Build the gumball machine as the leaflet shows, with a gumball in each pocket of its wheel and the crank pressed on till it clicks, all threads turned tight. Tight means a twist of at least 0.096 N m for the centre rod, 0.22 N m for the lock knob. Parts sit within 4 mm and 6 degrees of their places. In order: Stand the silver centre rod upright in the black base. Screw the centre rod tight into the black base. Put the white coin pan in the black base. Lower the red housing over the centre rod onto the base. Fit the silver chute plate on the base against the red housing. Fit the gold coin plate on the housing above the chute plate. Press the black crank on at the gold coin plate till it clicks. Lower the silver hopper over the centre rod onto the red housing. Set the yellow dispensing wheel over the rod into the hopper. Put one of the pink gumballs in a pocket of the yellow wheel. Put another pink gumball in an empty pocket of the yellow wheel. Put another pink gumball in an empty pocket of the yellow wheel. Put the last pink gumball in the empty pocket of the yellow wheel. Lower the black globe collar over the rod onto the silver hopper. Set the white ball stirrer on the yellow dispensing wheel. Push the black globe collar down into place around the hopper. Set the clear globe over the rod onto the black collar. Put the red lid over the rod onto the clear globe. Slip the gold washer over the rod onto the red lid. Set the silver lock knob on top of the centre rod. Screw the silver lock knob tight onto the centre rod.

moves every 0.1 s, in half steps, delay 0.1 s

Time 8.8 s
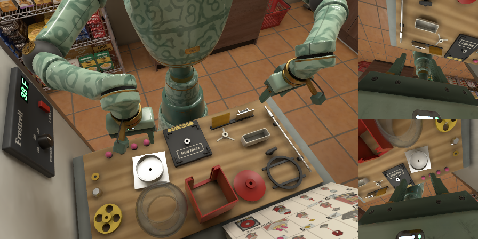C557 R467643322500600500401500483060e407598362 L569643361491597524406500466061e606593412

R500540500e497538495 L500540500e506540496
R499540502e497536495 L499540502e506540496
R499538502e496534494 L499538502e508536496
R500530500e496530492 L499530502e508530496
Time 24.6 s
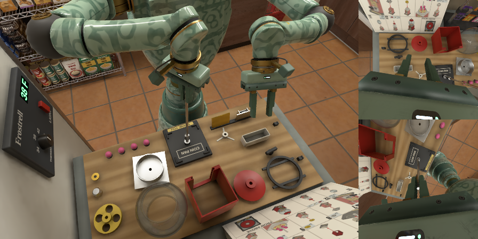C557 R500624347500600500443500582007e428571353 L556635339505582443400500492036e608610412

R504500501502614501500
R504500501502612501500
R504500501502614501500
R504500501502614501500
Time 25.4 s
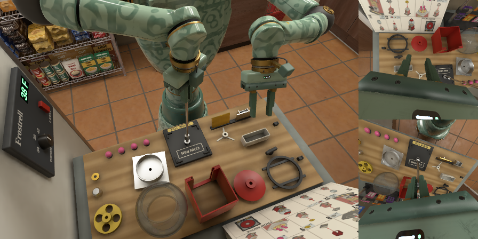C557 R500624347500600499579500561007e430554359 L556635339505582443400500492036e608610412

R504500501502614501500
R504500499502612501500e510482509
R504500499503612499500e504496501
R503500499503612499500e500500500
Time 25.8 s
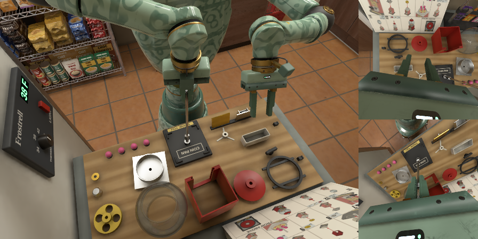C557 R501624347499600499599501484007e433549362 L556635339505582443400500492036e608610412

R504500501503614499500
R504500501503614499500e513474517
R502500501500606500500
R502500501500568500500
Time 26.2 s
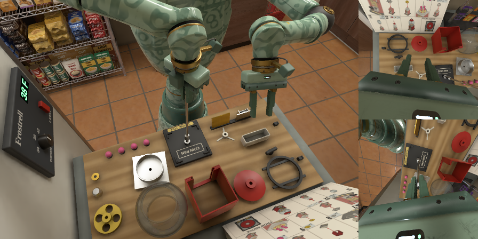C557 R501624347500600500557500418007e435544365 L556635339505582443400500492036e608610412

R502500501500526500500
hold
hold
R502500501500498500510
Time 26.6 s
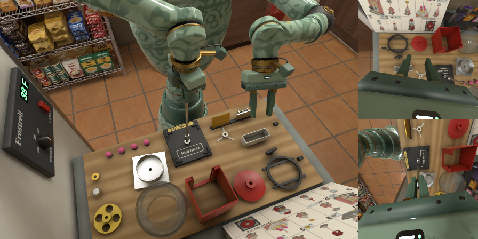C557 R501624347500600500547500412007e436542366 L556635339505582443400500492036e608610412

hold
hold
hold
R499500502500492500500
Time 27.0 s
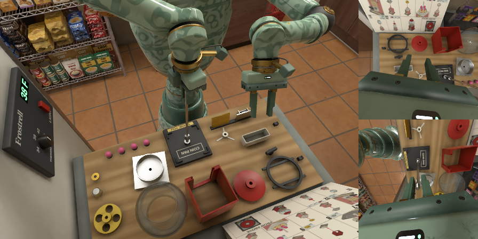C557 R501624347500600500547500412017e436543366 L556635339505582443400500492036e608610412

R499500502500456500500
R500500500500418500500
R498500499500398500500
R498500499498394499500
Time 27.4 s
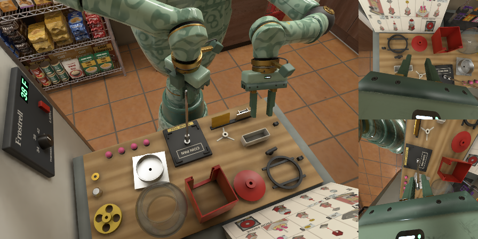C557 R501624347500600500583501444017e433548362 L556635339505582443400500492036e608610412

R499498502498392499500
R499498502500392500500
R499500502500394500500
R500500500500394500500
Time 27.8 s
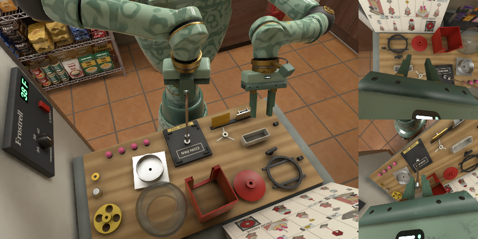C557 R501624347500600500598500518017e430557358 L556635339505582443400500492036e608610412

R499500502500394500500
R499500502500394500500
R499500502498394499500
R500500500498392499500
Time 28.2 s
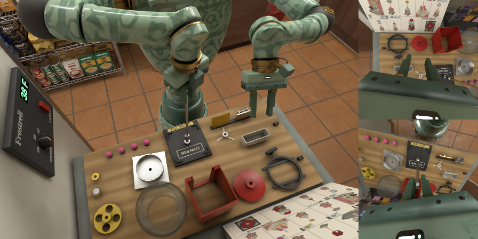C557 R501624347500600500558500581017e429565354 L556635339505582443400500492036e608610412

R500500500500392500500
R500500500500392500500
R499500502500394500500
R499500502500394500500
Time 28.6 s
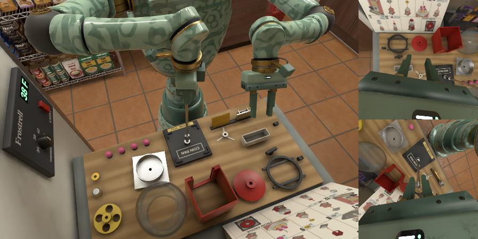C557 R501624347500600500485500599017e429572352 L556635339505582443400500492036e608610412

R499500502500394500500
R499500502498394499500
R499498502498394499500
R500498500500392500500
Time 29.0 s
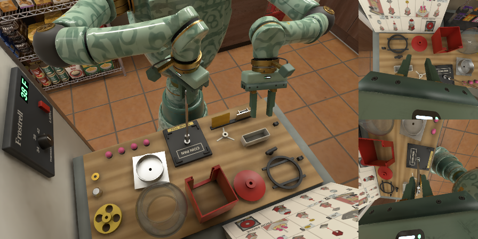C557 R501624347500600500420500560017e429580351 L556635339505582443400500492036e608610412

R500500500500392500500e508542494
R499502502500394500500
R497500501498394499500
R498500499498394499500
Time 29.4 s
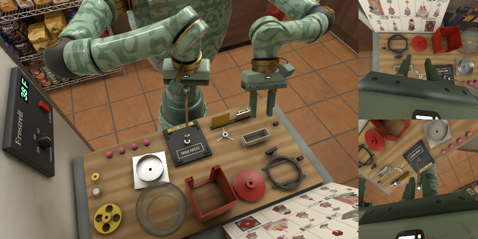C557 R501624347500600500401500487017e431588350 L556635339505582443400500492036e608610412

R499498502500394500500e507522498
R501500503500400500500e504508499
R502500501500436500500
hold
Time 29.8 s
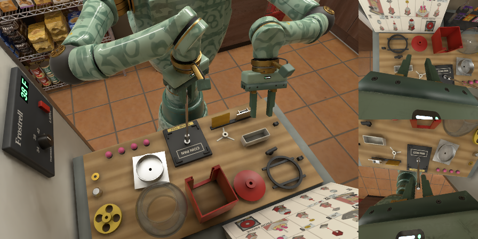C557 R501624347499600500429500430017e432591349 L556635339505582443400500492036e608610412

R499498502500496500500
hold
R499498502500500500483
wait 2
R498500499
hold
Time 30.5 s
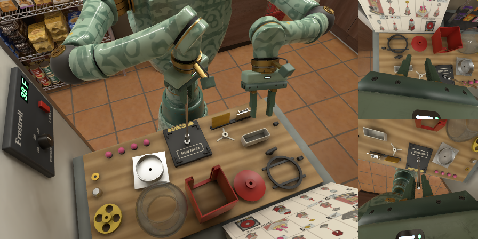C557 R501624347499600500430500428017e432591349 L556635339505582443400500492036e608610412

hold
hold
hold
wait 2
R501498503500546500500
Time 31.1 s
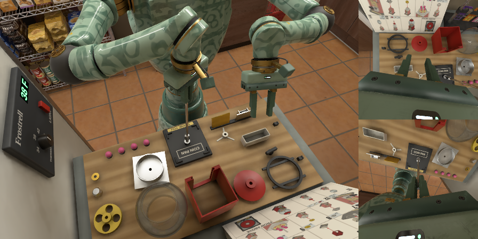C557 R501624347499600500430500428007e432591349 L556635339505582443400500492036e608610412

R501500503500592500500
R499500502500612500500
R499500502500612500500
R501500503502612501500
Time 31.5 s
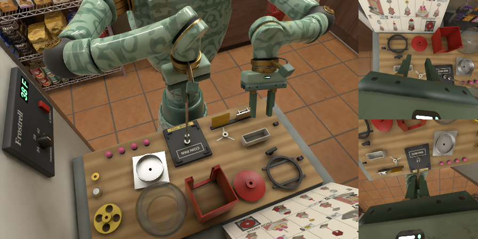C557 R501624347500600500402500482007e430583350 L556635339505582443400500492036e608610412

R501500503502614501500e497466503
R501500503500614500500
R501500503500612500500
R502500501500612500500
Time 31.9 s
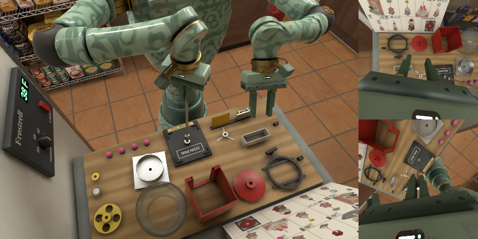C557 R501624347500600500420500560007e429575352 L556635339505582443400500492036e608610412

R502500501502612501500
R504500501502614501500
R504500501502614501500
R504500501502612501500
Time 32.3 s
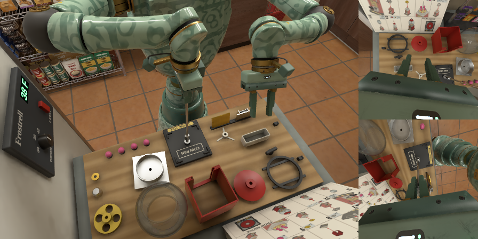C557 R501624347500600500488500599007e428567354 L556635339505582443400500492036e608610412

R504500501501612503500
R504500501501614503500
R504500501502614501500
R504500501502614501500
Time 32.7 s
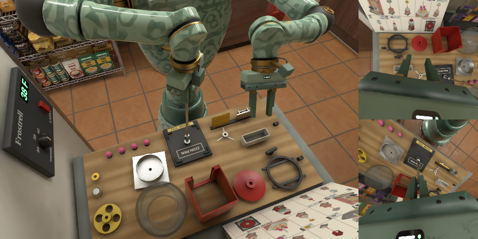C557 R501624347500600500572500569007e430558357 L556635339505582443400500492036e608610412

R504500501502612501500
R504500501502612501500
R504500501503612499500e510472516
R504500501503614499500e506484508
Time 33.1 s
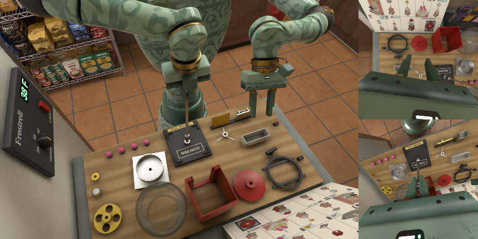C557 R501624347499600500600501496007e432550361 L556635339505582443400500492036e608610412

R502500501503614499500e504490506
R502500501501614498500
R504500501500606500500
R502500501500566500500
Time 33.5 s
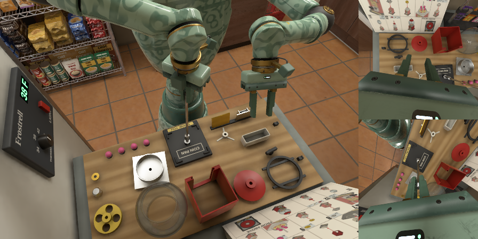C557 R501624347500600500566500425007e435545364 L556635339505582443400500492036e608610412

R502500501500526500500
hold
hold
R502500501500498500510
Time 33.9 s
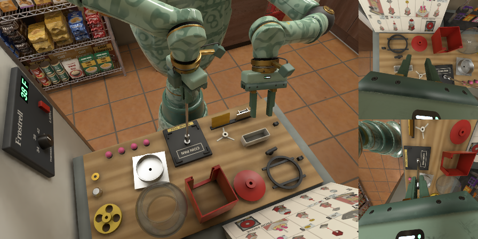C557 R501624347500600500557500418007e435544365 L556635339505582443400500492036e608610412

hold
hold
R500498500500500500500
R499498502500494500500
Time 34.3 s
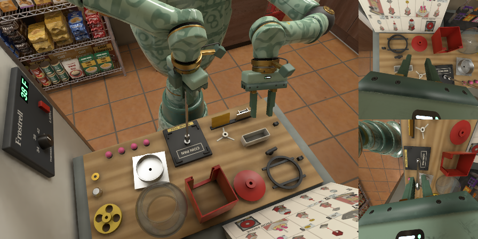C557 R501624347500600500557500418017e435544365 L556635339505582443400500492036e608610412

R499500502500458500500
R499500502500418500500
R498500499498398499500
R498498499498396499500
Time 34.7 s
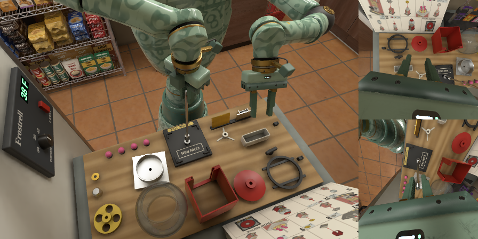C557 R501624347500600500589500454017e433549361 L556635339505582443400500492036e608610412

R499500502500394500500
R499500502500394500500
R500500500500396500500
R500500500500396500500
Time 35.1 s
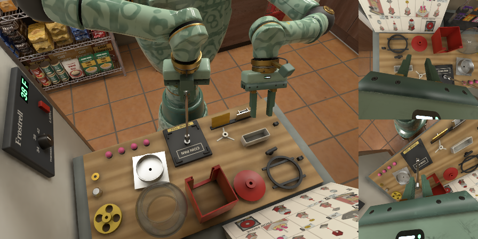C557 R501624347500600500598500518017e430558357 L556635339505582443400500492036e608610412

R499500502500394500500
R499500502498394499500
R499498502498396499500
R500498500500396500500
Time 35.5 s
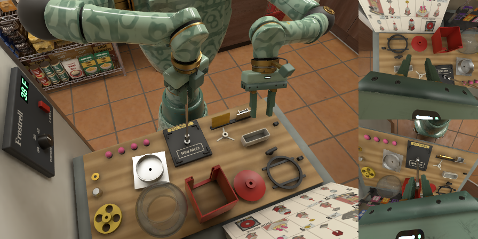C557 R501624347500600500551500586017e429565354 L556635339505582443400500492036e608610412

R500500500500394500500
R499500502500394500500
R499500502500396500500
R499500502500394500500
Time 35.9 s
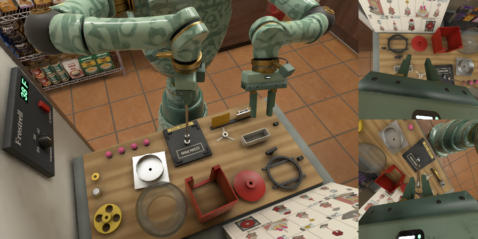C557 R501624347500600500486500599017e429573352 L556635339505582443400500492036e608610412

R500500500498394499500
R500500500498396499500e502542492
R499500502500396500500
R499500502500394500500
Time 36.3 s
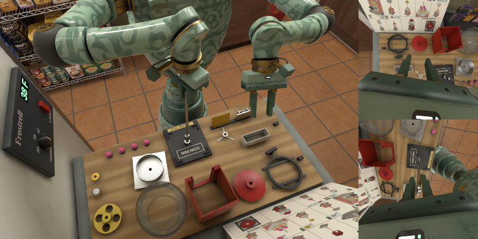C557 R501624347500600500422500562017e430581350 L556635339505582443400500492036e608611412

R500498500498394499500
R499500502498394499500
R499500502500394500500e509542497
R500500500500396500500e507530498
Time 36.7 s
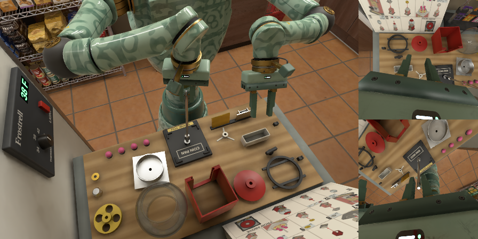C557 R501624347500600500400500491017e431589350 L556635339505582443400500492036e608610412

R500500500500396500500e504514499
R499500502500402500500e500504500
R499498502500436500500
hold
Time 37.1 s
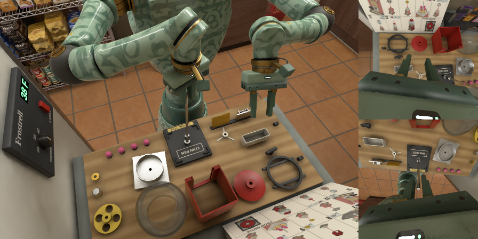C557 R501625347499600500431500428017e432591349 L556635339505582443400500492036e608610412

hold
R499500502500500500500
R499500502500500500483
hold
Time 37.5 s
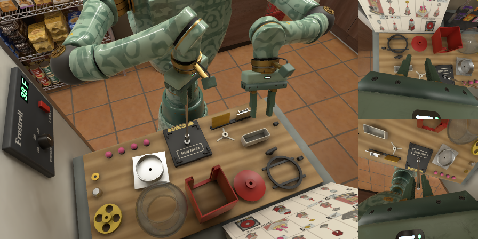C557 R501625347499600500434500425007e432591349 L556635339505582443400500492036e608610412

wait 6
R499498502
hold
hold
R501498503500546500500
R501498503500590500500
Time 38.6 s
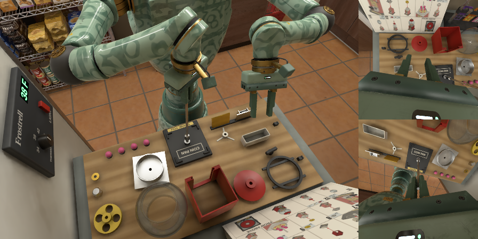C557 R501625347499600500426500433007e432590349 L556635339505582443400500492036e608610412

R499498502500612500500
R501498503500612500500
R501498503502614501500
R501498503502614501500
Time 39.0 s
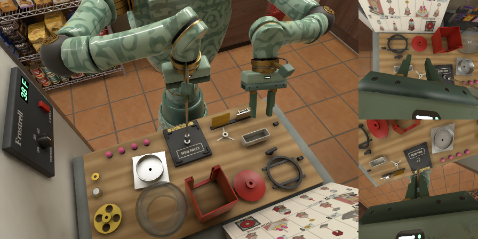C557 R501625347500600500400500508007e429581350 L556635339505582443400500492036e608610412

R501498503500612500500
R501498503500612500500
R501498503500614500500
R503498503502614501500
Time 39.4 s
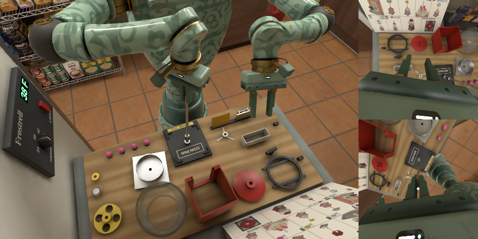C557 R501625347500600500429500571007e428572352 L556635339505582443400500492036e608610412

R503498503502614501500
R503498503502612501500
R503498503502612501500
R503498503502612501500
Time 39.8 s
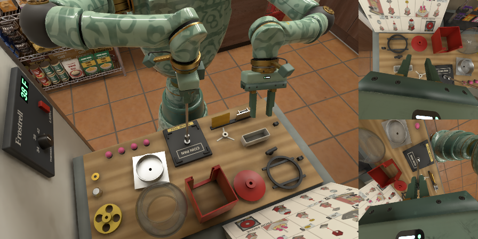C557 R501625347500600500504500600007e429564355 L556635339505582443400500492036e608610412

R503498503501614503500
R503498503502614501500
R503498503502612501500
R503498503502612501500
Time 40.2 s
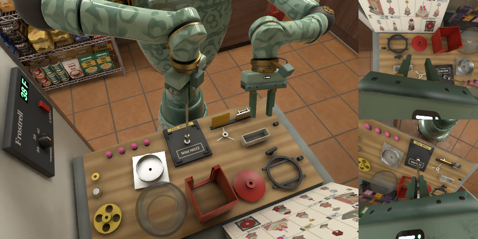C557 R501625347500600499575500566007e430555359 L556635339505582443400500492036e608610412

R503498503502614501500
R504498501503612499500e511476512
R504498501503612499500e506488506
R503498503503612499500e505494504
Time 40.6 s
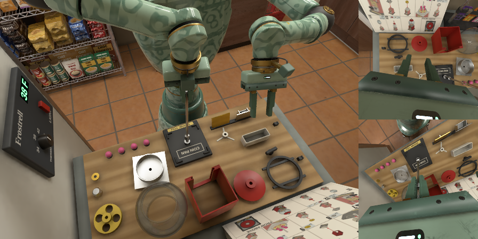C557 R501625347499600499600501490007e433549362 L556635339505582443400500492036e608610412

R503498503503614499500
R503498503503606499500
R501498503503568499500
hold
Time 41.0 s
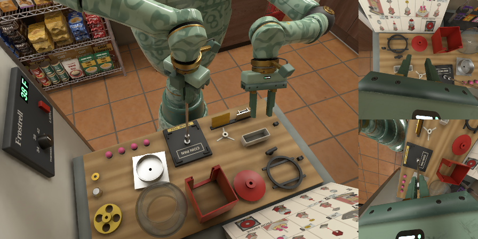C557 R501625347500600500562500422007e435544365 L556635339505582443400500492036e608610412

R502498501500504500500
hold
hold
R501498503500498500510
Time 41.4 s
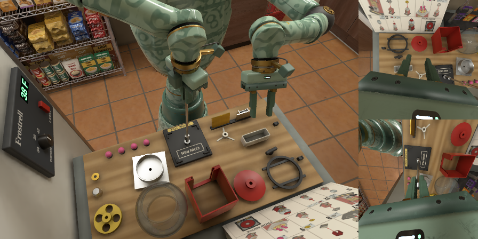C557 R501625347500600500561500421007e435544365 L556635339505582443400500492036e608610412

hold
R501500503500492500500
R499500502500458500500
R498500499500420500500
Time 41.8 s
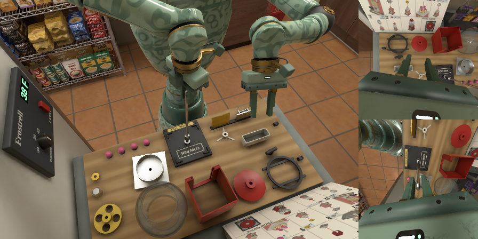C557 R501625347500600500575501434017e435545364 L556635339505582443400500492036e608610412

R498500499498398499500
R500500500498394499500
R499498502500396500500
R499498502500396500500
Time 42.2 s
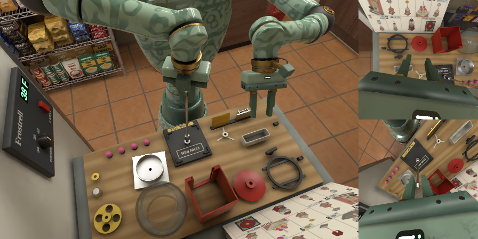C557 R501625347500600500600500495017e431553359 L556635339505582443400500492036e608610412

R500500500500396500500
R500500500500396500500
R500500500500394500500
R499500502498396499500
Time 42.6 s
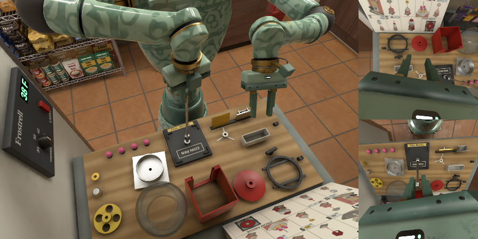C557 R501625347500600500570500572017e429562355 L556635339505582443400500492036e608610412

R499500502498396499500
R497500501500396500500
R498500499500394500500
R500500500500396500500
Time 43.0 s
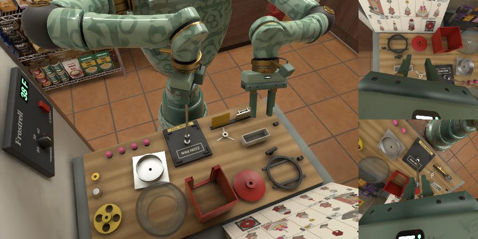C557 R501625347500600500501500600017e428570353 L556635339505582443400500492036e608610412

R499500502500396500500
R499500502498396499500
R499498502498394499500
R499498502500394500500
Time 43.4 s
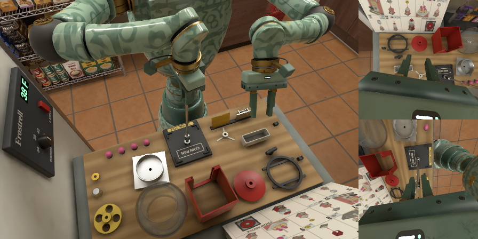C557 R501625347500600500440500580017e429577351 L556635339505582443400500492036e608610412

R499500502500396500500
R500500500498396499500e506544494
R500500500498394499500
R499500502500396500500
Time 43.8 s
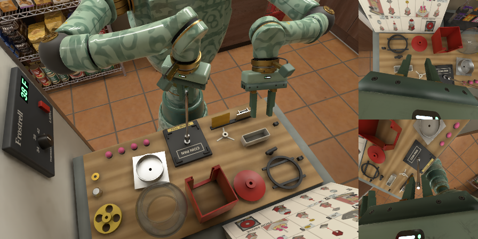C557 R501625347500600500401500517017e430585350 L556635339505582443400500492036e608610412

R499500502500394500500
R500500500500402500500
R500500500500438500500
R499500502500476500500
